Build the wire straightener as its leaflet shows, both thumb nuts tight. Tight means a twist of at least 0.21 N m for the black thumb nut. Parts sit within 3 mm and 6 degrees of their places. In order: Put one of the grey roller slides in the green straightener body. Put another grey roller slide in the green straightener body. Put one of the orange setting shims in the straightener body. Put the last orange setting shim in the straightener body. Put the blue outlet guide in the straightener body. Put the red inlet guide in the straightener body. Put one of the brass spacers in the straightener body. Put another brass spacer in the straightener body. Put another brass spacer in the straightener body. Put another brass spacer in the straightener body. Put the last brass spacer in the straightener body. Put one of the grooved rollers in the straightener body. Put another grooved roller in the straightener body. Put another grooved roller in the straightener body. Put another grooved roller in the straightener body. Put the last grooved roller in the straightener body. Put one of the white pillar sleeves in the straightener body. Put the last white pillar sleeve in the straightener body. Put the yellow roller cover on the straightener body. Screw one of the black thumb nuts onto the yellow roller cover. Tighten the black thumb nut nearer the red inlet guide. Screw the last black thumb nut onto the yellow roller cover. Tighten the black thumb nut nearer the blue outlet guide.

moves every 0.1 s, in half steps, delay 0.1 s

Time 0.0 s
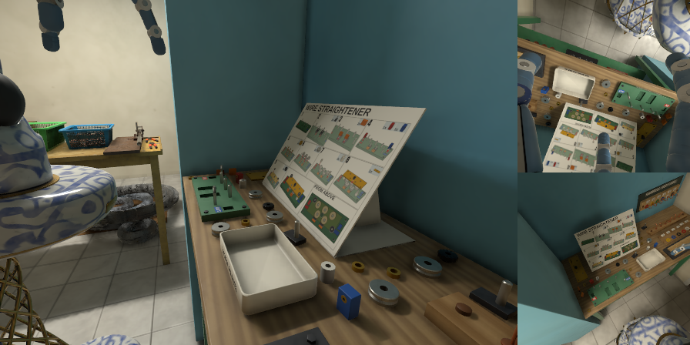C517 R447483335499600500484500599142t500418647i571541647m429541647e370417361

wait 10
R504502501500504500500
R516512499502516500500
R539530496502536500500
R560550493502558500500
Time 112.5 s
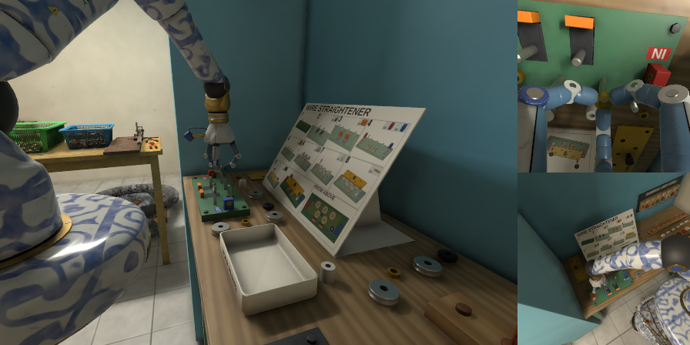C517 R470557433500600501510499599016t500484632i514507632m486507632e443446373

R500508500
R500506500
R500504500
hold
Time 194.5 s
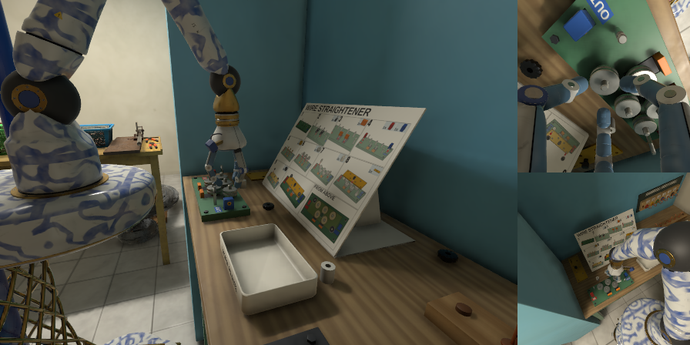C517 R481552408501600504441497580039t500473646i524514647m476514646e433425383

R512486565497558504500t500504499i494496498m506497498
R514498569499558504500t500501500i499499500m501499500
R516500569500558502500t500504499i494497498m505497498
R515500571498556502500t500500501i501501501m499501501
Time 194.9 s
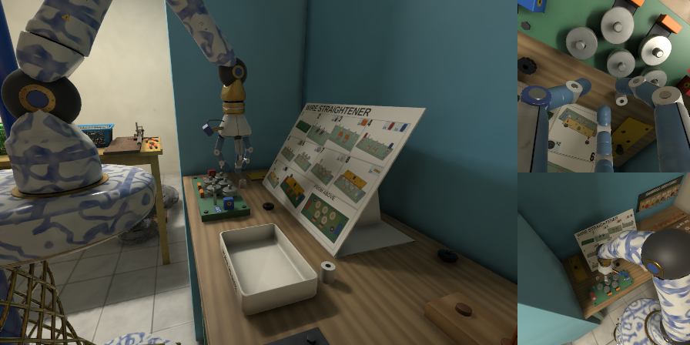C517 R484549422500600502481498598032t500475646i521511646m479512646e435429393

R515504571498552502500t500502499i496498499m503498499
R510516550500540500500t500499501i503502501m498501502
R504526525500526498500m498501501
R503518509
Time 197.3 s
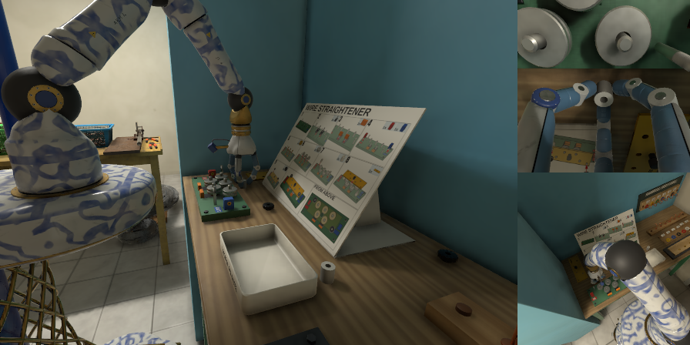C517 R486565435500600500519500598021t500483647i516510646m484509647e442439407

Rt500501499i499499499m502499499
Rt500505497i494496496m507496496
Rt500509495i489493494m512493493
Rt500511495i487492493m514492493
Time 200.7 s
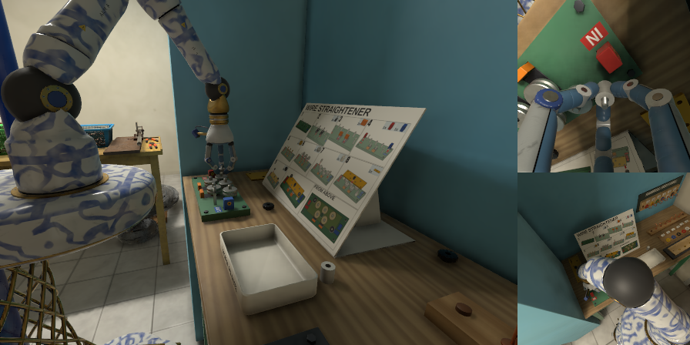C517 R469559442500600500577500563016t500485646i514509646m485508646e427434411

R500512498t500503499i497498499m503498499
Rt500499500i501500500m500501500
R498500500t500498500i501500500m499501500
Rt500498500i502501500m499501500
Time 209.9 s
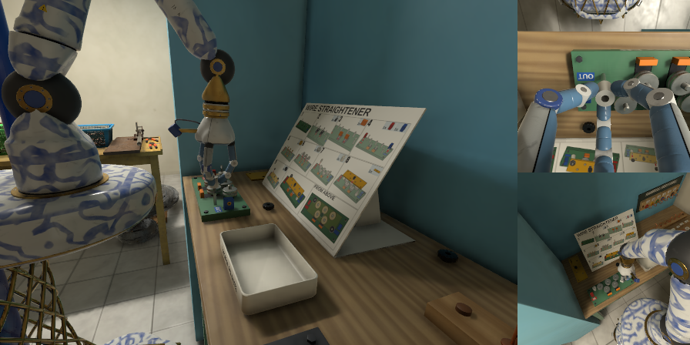C517 R472549392491600501519501598017t500485646i516509646m486508646e427423380

hold
hold
R500500500
hold
R500504500i493496497m508494496
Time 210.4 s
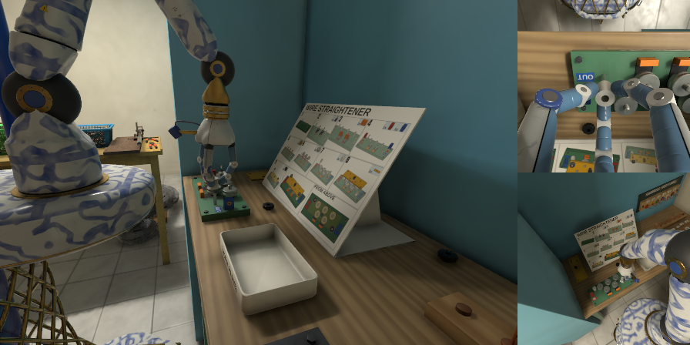C517 R472549392491600501519501598017t500485646i516509646m486508646e428423380

R500518500
R500532500
R502538500
R500540500
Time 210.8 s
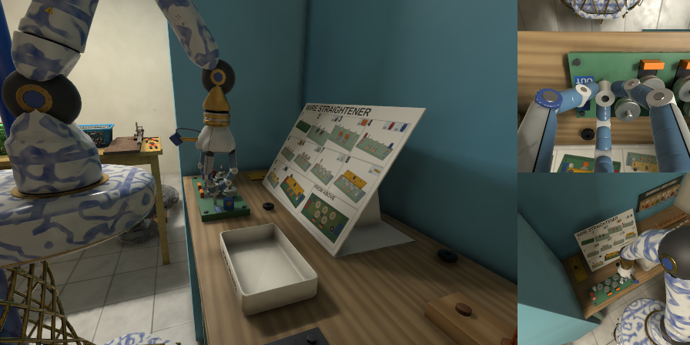C517 R472555392491600501518501598017t500485646i516509646m486508646e433425382

R500532500t500508496i492494496m510494495
R500522500t500507497i493495497m508495496
Rt500502499i498498499m503498499
Rt500499500i501500500m499500500
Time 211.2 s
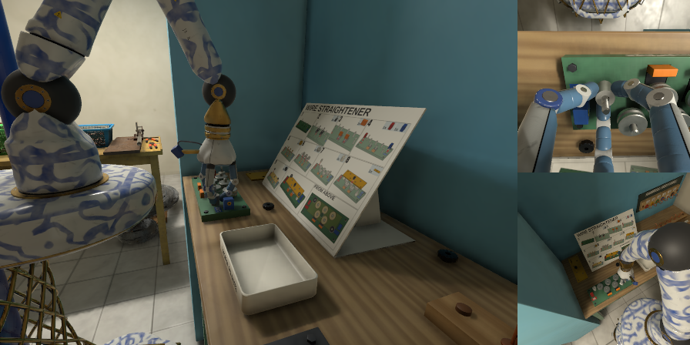C517 R472561392491600501518501598017t500485646i516509646m486508646e437427384

Rt500499500i501501500m499501500
Rt500498500i502501500m498501500
Rt500498500i502501500m498501500
Rt500497500i502502500m497501500
Rt500497500i501501500m497502500
Rt500497500
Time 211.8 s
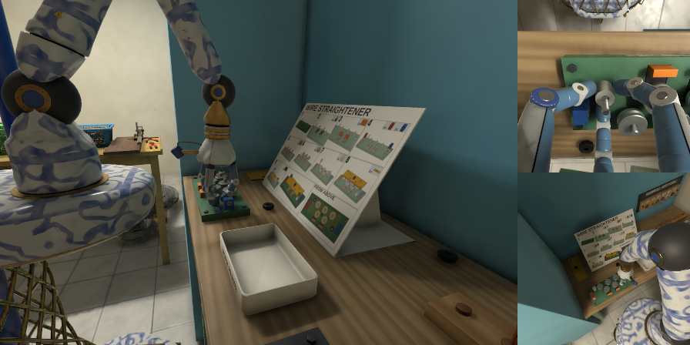C517 R472561392491600501519501598026t500480647i519511646m482510647e437427384

Rm499501500
R500500500
Ri500500501
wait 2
R500474500
R500448502t500497500i502501500m498502500
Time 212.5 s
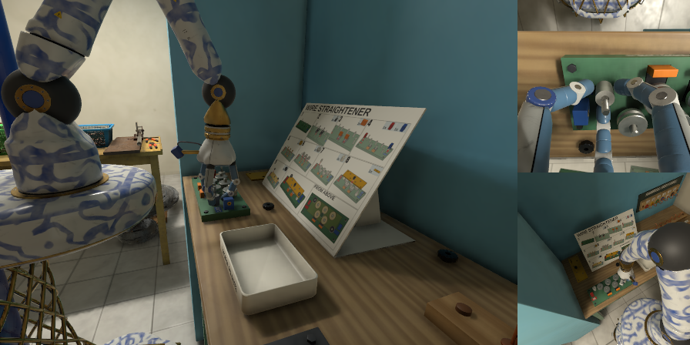C517 R472558392491600501519501598028t500478647i519511647m481511647e435426383

R502430514t500496500i504502500m497502500
R508424530m497502500
R517438557498504500500
R523458585498508500500
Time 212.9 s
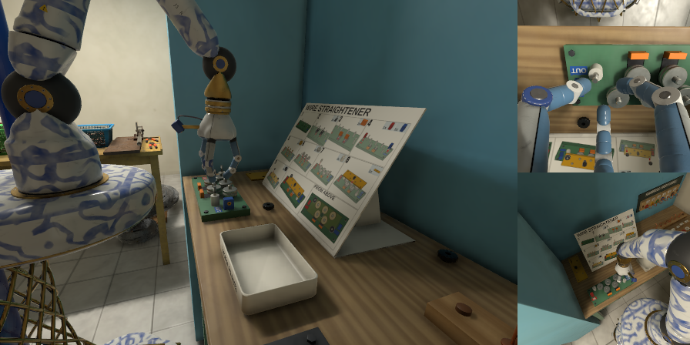C517 R473544399492600500520501598035t500474647i522513647m478513647e425422381

R530480608500516500500e513514547
R532494620500522498500
R533500625499526496500
R537500623499530496500
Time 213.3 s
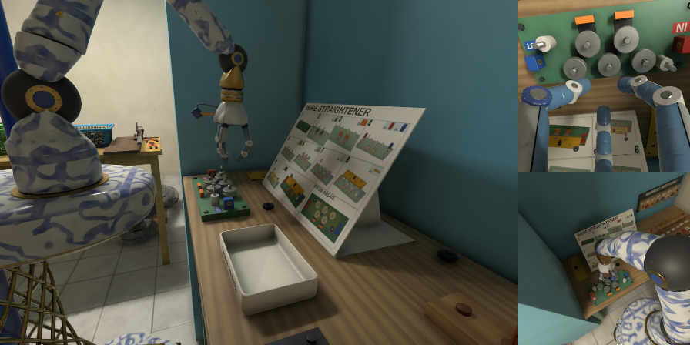C517 R480541424493600499535503594036t500474647i523513647m478513647e429427393

R546500621501532496500
R557500616501532496500
R572500606501532494500
R584502598501532494500
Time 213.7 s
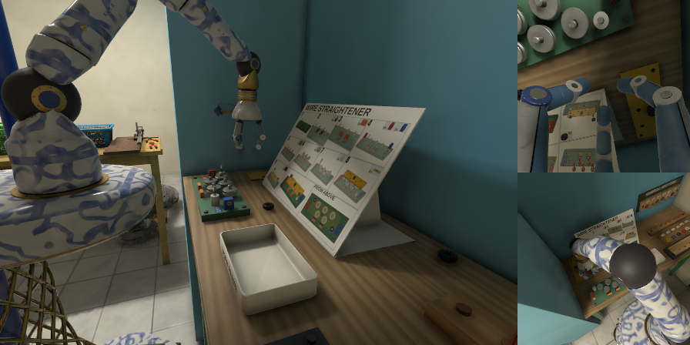C517 R493541449496600499556503583036t500474647i523513647m478513647e437438409

R591502591503530494500
R590504587503528494500
R578520573501524494500
R560538556503520496500
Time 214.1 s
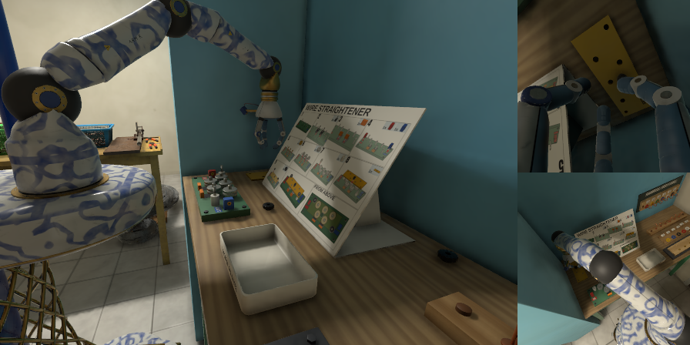C517 R511542468499600499572502569036t500474647i523513647m478513647e449459421

R537548532503514496500
R517548511503508496500
R504528503503504496500
hold
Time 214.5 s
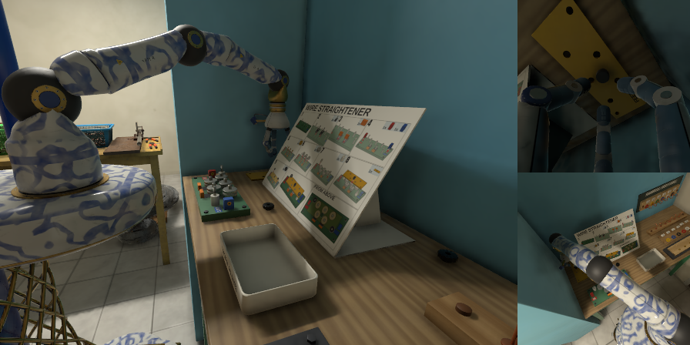C517 R516551473500600499577500563036t500474647i523513647m478513647e453469424

hold
hold
hold
R502518498
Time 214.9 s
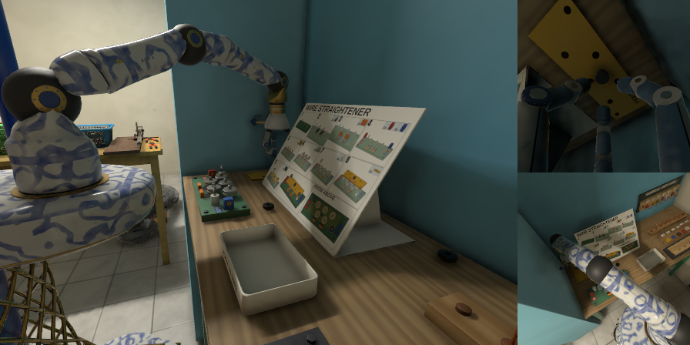C517 R516551473500600500577500563036t500474647i523513647m478513647e453468424

R502538498
R500544498
R500542498
R500536498
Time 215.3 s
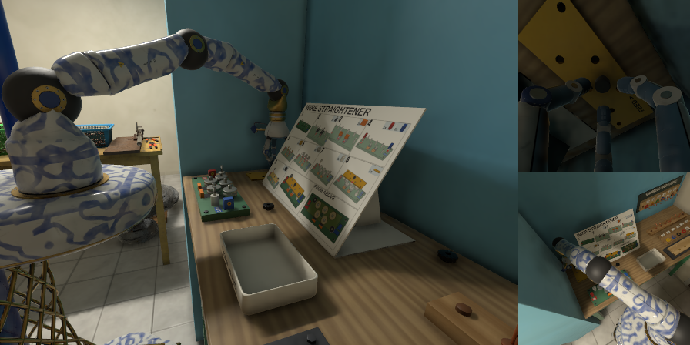C517 R516560472500600500577500563036t500474647i523513647m478513647e455472425

R500530500
R500518500
hold
hold
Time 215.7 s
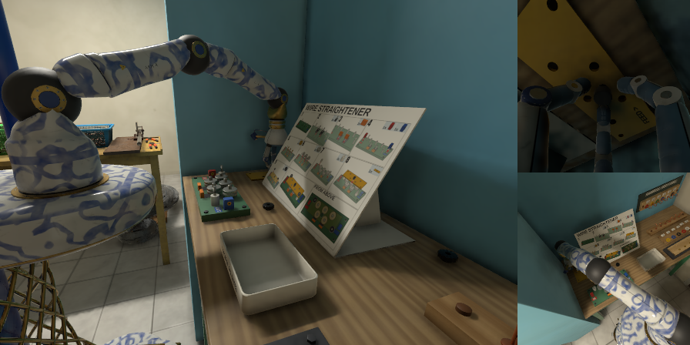C517 R516565472500600500577500563036t500474647i523513647m478513647e455474426

Rt500503500i497498500m503499500
Rt500505500i495497500m505497500
Rt500505500
R500500500500500502500t500505500i495497500m505497500
Rt500505500i495497500m505497500
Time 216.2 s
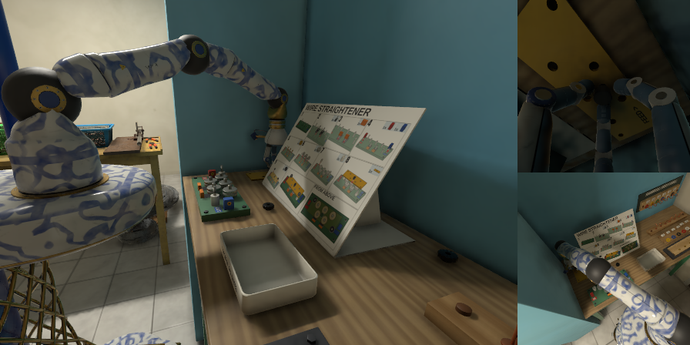C517 R516564472500600500577500563025t500480647i518510647m482510647e455474425

Rt500505500i495497500m505497500
Rt500499500i495497500m505497500
Rt500499499i495497499m501500499
Rt500505498i495497497m505497497
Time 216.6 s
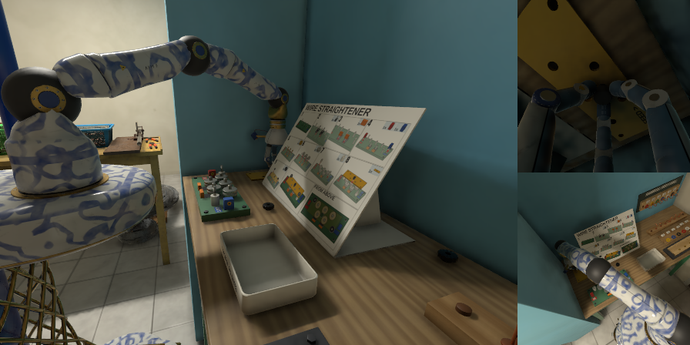C517 R516564472500600500577500563019t500481647i513508648m485509648e455474425

Rt500512496i488493493m513492493
Rt500514495i485491491m517490491
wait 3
R500474500500492500500
R498448500500484500500
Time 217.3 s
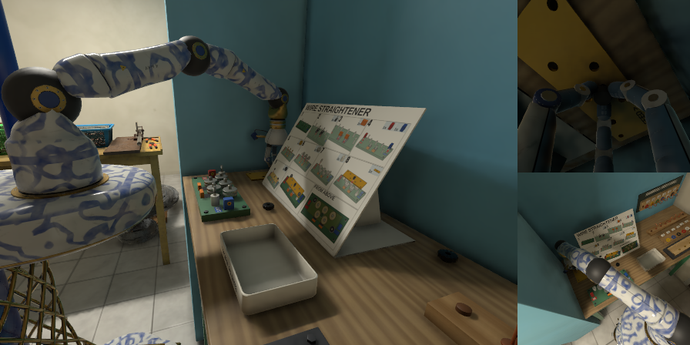C517 R516564472499600500577501564016t500483647i512507647m486509647e455474425

R497426495500474500500t500514493i484491490m518489489
R489414490500466500500t500515492i482490488m520488487e481448489
R471420479500460500500t500517491i480489487m522487486
R450434468500456500500
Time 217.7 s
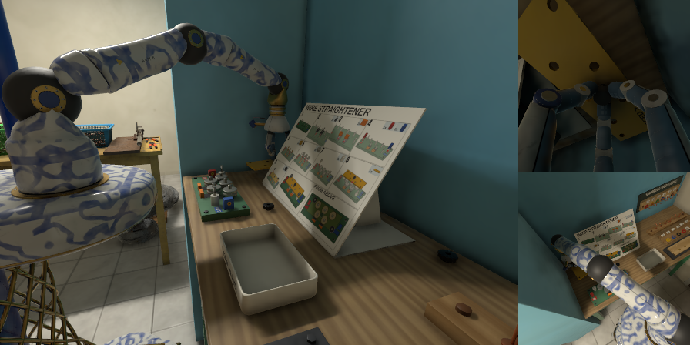C517 R514548471500600500561500579015t500484646i512507646m486509647e451461422

R436458456500452500500
R427480450498450500500
R423492448498450500500
R425496448498448502500
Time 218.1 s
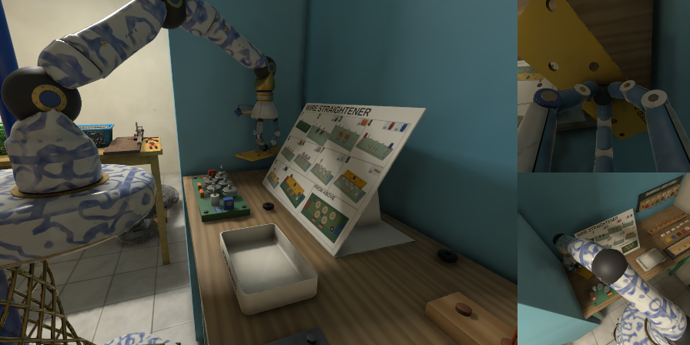C517 R500541461500600501528499596015t500484646i512507646m486509647e441442413

R430498445498448502500
R434498441498448502500
R439498434498450500500
R445498427500450500500
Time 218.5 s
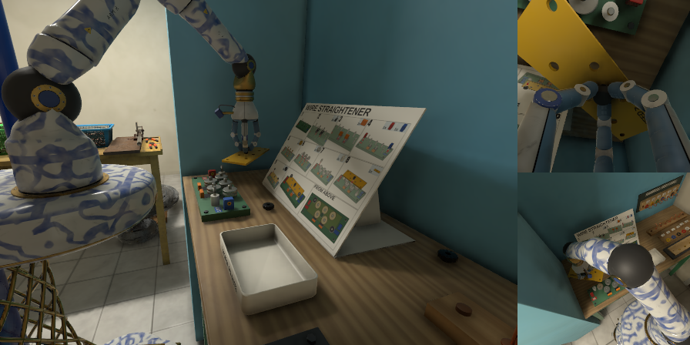C517 R485541448500600500488500599015t500484646i512507646m486509647e433431402

R448498419500450502500
R453498412498450502500
R454498406498452502500
R455500410498458502500i481490488
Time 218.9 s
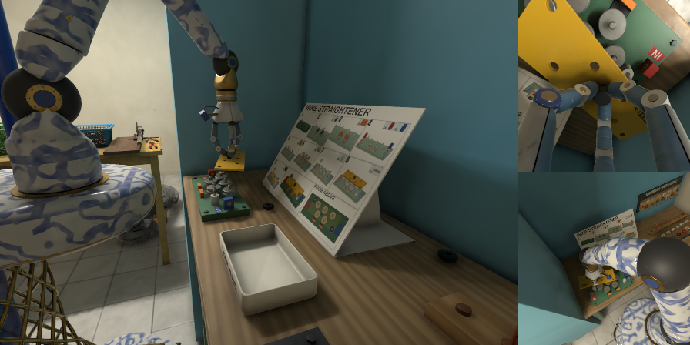C517 R474541430500600501452499588015t500484646i512507646m486509647e425423388

R470508435498470500500
R484516463498480500500
R493514483
hold
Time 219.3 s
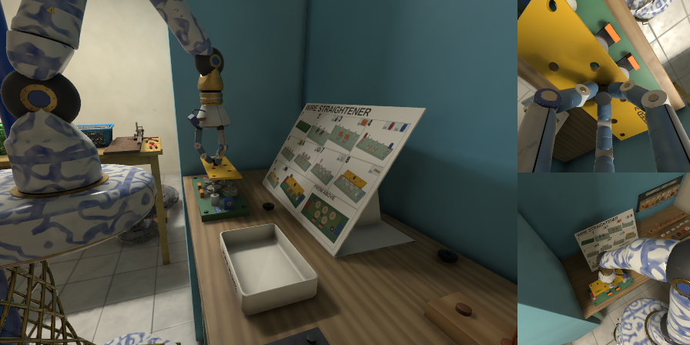C517 R468544417500600501435499576015t500484646i512507646m486509647e422421384

hold
hold
R502508498501500496500
R503518496503502492500
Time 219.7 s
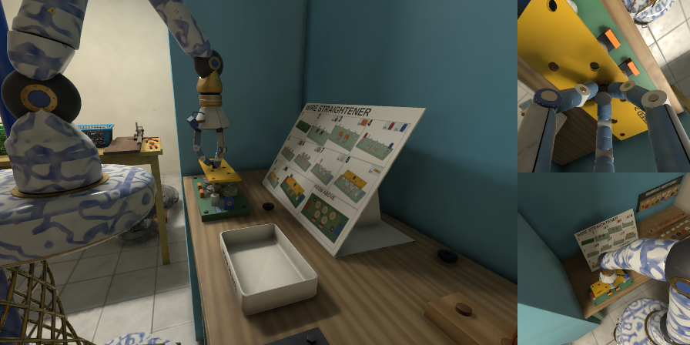C517 R468544417500600500435500576015t500484646i512507646m486509647e423422384

R500516498503502494500
R500508500
R498508500500500498500
R500508500t500517491i481491489
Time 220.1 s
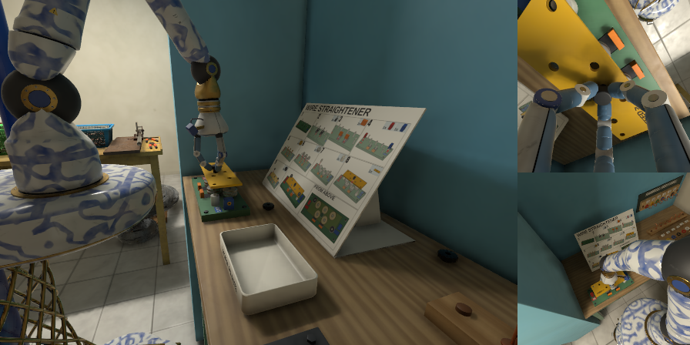C517 R468547417503600502435501576015t500484646i512507646m486509647e423422385

R500504500
hold
hold
R500508500
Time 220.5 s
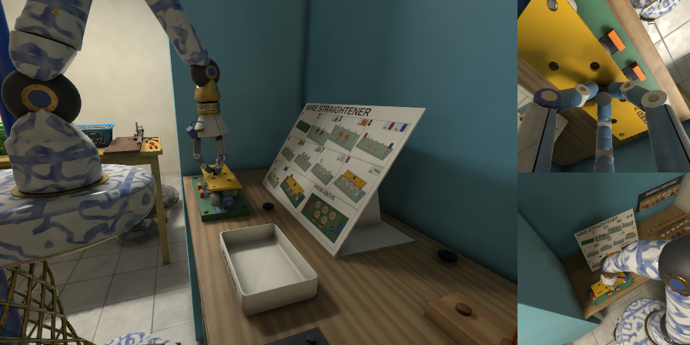C517 R468549417504600502435501576015t500484646i512508646m486509647e424422385

R500516500
R500518500
R500514500
R500508500
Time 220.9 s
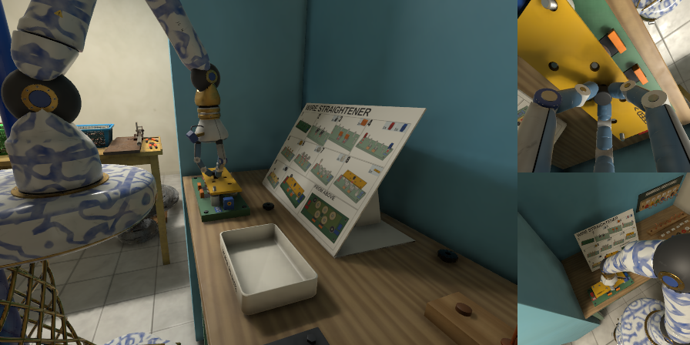C517 R468552417504600502435501576015t500484646i512508646m486509647e427424387

hold
hold
hold
R500500500t500509496i490495495m512493494
Rt500499500i499500500m501500500
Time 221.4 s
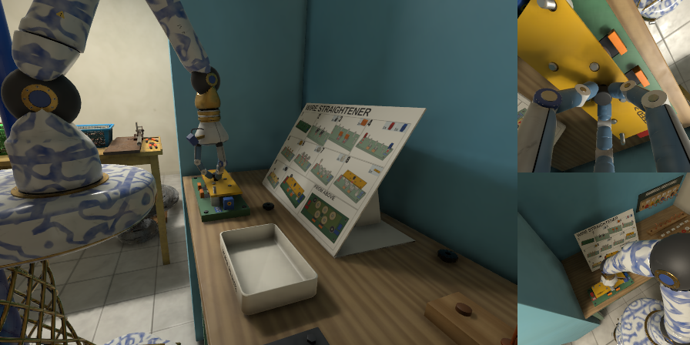C517 R468553417504600502435501576016t500484646i512508646m486509647e427424388

Ri501500500m499500500
Rt500499500i501501500m499501500
Rt500499499i502501499m499501499
Rt500498500i502501500m498501500
Rt500494500i506504500m495502499
Rt500495500i505503500
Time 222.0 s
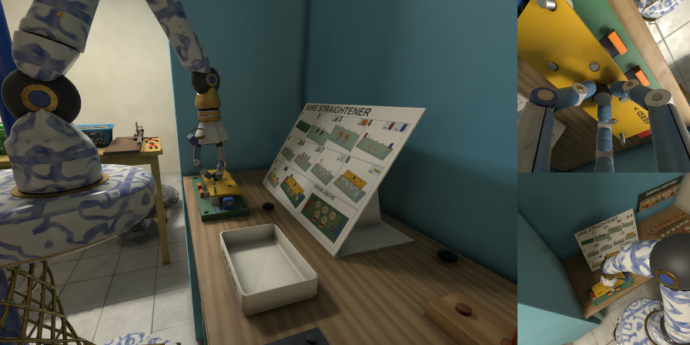C517 R468553417504600502435501576024t500479647i516510647m483511647e427424388

Rt500498500i504502500m497501500
Rm499500500
hold
hold
R502478498
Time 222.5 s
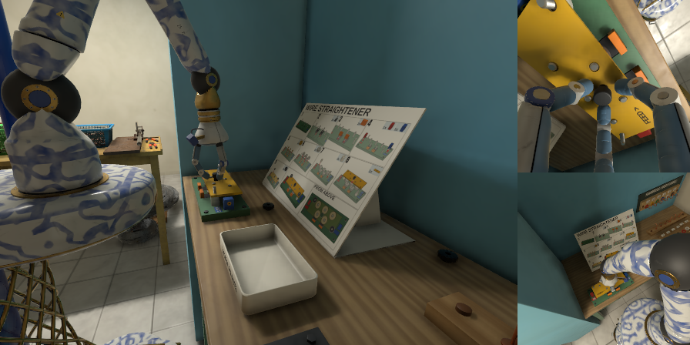C517 R468553417504600502435501576030t500477646i520512647m480512647e427424388

R511458496t500497500i503501500m498501500
R536460479500498500500t500494500i505503500m495503500
R564472463500496502500
R587484451498494502500i503502500
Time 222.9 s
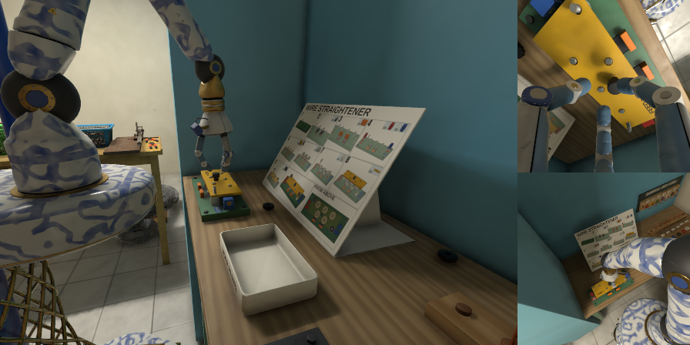C517 R476545413503600502434501575039t500472647i523514647m476514647e426422383

R596494442498490502500
R601500439498488502500
R598504440498488502500e559530495
R583520450498488502500
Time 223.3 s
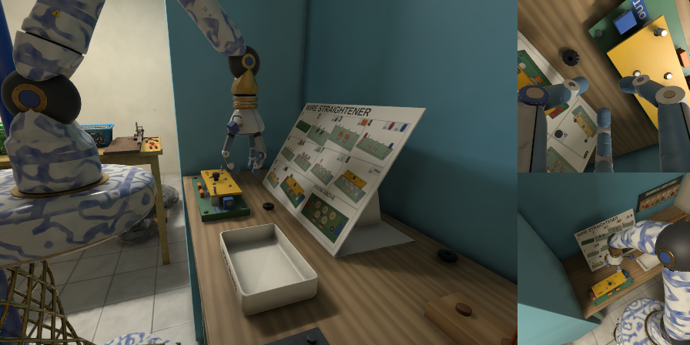C517 R497545400501600501428500569042t500471647i525515647m475515647e439428381

R560536463498490502500
R534542479498494500500
R513540494
R502524500
